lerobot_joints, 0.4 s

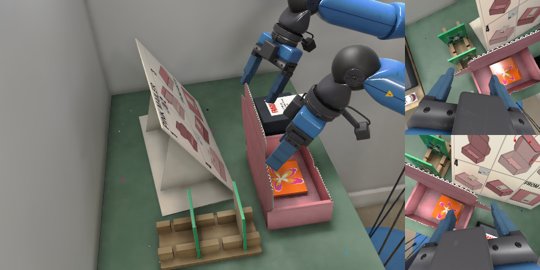R joints -21 -1 115 7 -83 -30, 489 -34 227, 44 29 -85, 75 -64 17, 75. L joints -9 -17 130 -5 -82 -10, 425 181 227, 52 1 -85, -27 -95 -17, 75. Torso joints 821. Base. Camera 404 831 815, 20 -74 -64, -98 -18 -10
{"right_j1.pos": -20.7, "right_j2.pos": -1.2, "right_j3.pos": 115.4, "right_j4.pos": 6.6, "right_j5.pos": -83.5, "right_j6.pos": -30.5, "right_grip.pos": 80, "left_j1.pos": -8.8, "left_j2.pos": -17.4, "left_j3.pos": 130.5, "left_j4.pos": -4.9, "left_j5.pos": -82.2, "left_j6.pos": -10.2, "left_grip.pos": 80, "t1.pos": 820.5, "forward.pos": 0.0, "left.pos": 0.0, "turn_left.pos": 0.0}

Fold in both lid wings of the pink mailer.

{"right_j1.pos": -20.0, "right_j2.pos": -1.0, "right_j3.pos": 115.1, "right_j4.pos": 6.6, "right_j5.pos": -83.4, "right_j6.pos": -30.6, "right_grip.pos": 80, "left_j1.pos": -8.7, "left_j2.pos": -16.4, "left_j3.pos": 129.7, "left_j4.pos": -4.4, "left_j5.pos": -82.3, "left_j6.pos": -11.0, "left_grip.pos": 80, "t1.pos": 820.5, "forward.pos": -3.5, "left.pos": -3.0, "turn_left.pos": 0.6}
